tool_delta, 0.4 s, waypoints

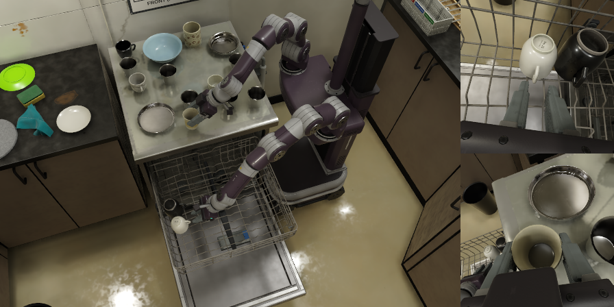R -158 1304 980, -71 69 -9, -11 2 99, 63. L -152 1644 698, -60 80 -5, -19 -9 98, 26. Base. Camera 2241, 0 85 53, 100 0 0

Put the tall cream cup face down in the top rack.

R513439495518492524490 L497508447476499474500 B500500500
